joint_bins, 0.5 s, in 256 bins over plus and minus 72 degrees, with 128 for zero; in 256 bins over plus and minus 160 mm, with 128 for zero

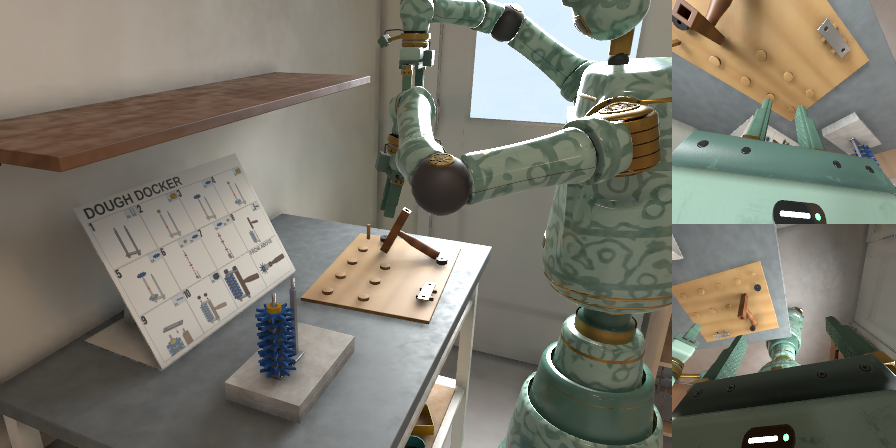R joints 134 23 -107 81 -95 116 -165, 495 -120 361, 0 0 -100, 0 -100 0, 110. L joints 83 39 -70 114 123 -136 146, 468 179 175, 18 10 -98, -43 90 1, 33. Torso joints 341. Base. Camera 179 1216 552, 34 -87 -36, -93 -36 -1

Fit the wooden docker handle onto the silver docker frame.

128 128 128 128 128 128 128 255 127 101 118 133 105 130 124 78 128 128 128 128
